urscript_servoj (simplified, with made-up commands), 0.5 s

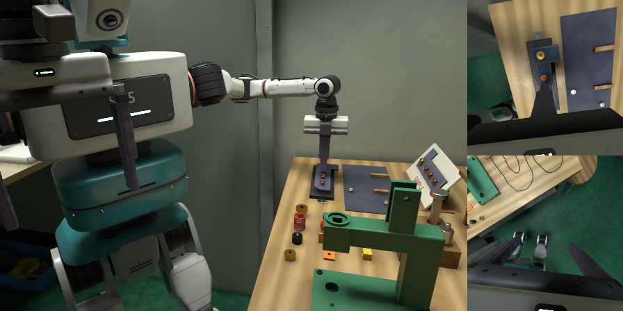R joints 124 38 -91 112 -57 98 -104, 349 -133 306, 0 0 -100, 0 -100 0, 128. L joints 109 132 -104 114 79 -95 -69, 150 593 63, 0 0 -100, 79 61 0, 0. Torso joints 320. Base. Camera 745 -165 485, -77 53 -37, 58 81 -5
right: servoj([2.1724, 0.6608, -1.5842, 1.9493, -0.9932, 1.7168, -1.8118])
right: rq_move(0)
left: servoj([1.9036, 2.3028, -1.8144, 1.9829, 1.3712, -1.6634, -1.2110])
left: rq_move(255)
set_torso([0.320])
set_base([0.000, 0.000, 0.0000])

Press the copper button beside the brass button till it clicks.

right: servoj([2.1707, 0.6523, -1.5861, 1.9457, -0.9953, 1.7147, -1.8093])
left: servoj([1.9000, 2.3220, -1.8639, 1.9007, 1.3454, -1.5967, -1.3004])
set_torso([0.321])
set_base([0.000, 0.000, -0.0004])
